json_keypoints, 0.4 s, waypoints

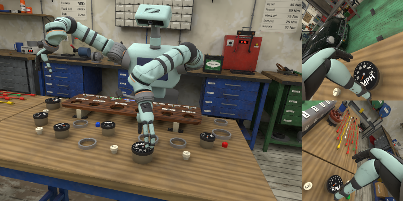R 463 -459 209, 0 0 -100, -34 -94 0, 81, tips 13 -10 103, 20 89 104, 5 90 105. L 732 93 77, 0 0 -100, -86 -51 0, 81, tips 13 10 103, 20 -89 104, 6 -90 105. Base. Camera 1301 206 390, -94 -16 -30, -19 98 6
{"right": {"points": [463.6, -459.3, 328.7, 480.4, -411.9, 208.7, 445.8, -506.3, 208.7], "thumb": [12.6, -10.4, 103.3], "index": [19.9, 89.0, 104.3], "middle": [5.3, 89.6, 105.3]}, "left": {"points": [732.4, 92.8, 196.6, 689.0, 67.4, 76.6, 775.4, 119.0, 76.6], "thumb": [12.7, 10.4, 103.3], "index": [19.8, -89.0, 104.3], "middle": [5.5, -89.5, 105.2]}, "base": [0.0, 0.0, 0.000]}

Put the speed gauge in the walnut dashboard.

{"right": {"points": [458.6, -462.3, 329.6, 475.7, -414.7, 209.7, 441.1, -509.1, 209.5], "thumb": [12.6, -10.3, 103.3], "index": [19.9, 88.9, 104.3]}, "left": {"points": [727.8, 90.3, 200.2, 684.9, 65.2, 80.0, 771.3, 116.7, 80.4], "thumb": [12.7, 10.3, 103.3]}, "base": [3.9, 3.4, -0.009]}
